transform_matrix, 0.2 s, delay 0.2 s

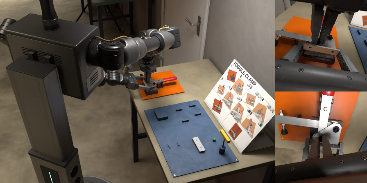R 549 -217 944, 0 0 -100, -49 -87 0, 9. L 528 -210 923, 58 -70 -40, -77 -64 0, 85. Camera -900 -823 2086, 71 33 -62, 41 -91 -2
right matrix: 0.871 -0.491 0.002 0.549 -0.491 -0.871 -0.004 -0.217 0.004 0.002 -1.000 0.944; gripper: 0.009
left matrix: 0.256 -0.770 0.585 0.528 -0.314 -0.638 -0.703 -0.210 0.914 -0.003 -0.405 0.923; gripper: 0.085

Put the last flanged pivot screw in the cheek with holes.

right matrix: 0.858 -0.514 -0.003 0.549 -0.514 -0.858 0.004 -0.218 -0.005 -0.002 -1.000 0.939; gripper: 0.000
left matrix: 0.258 -0.769 0.585 0.528 -0.313 -0.640 -0.702 -0.209 0.914 -0.002 -0.405 0.923; gripper: 0.080
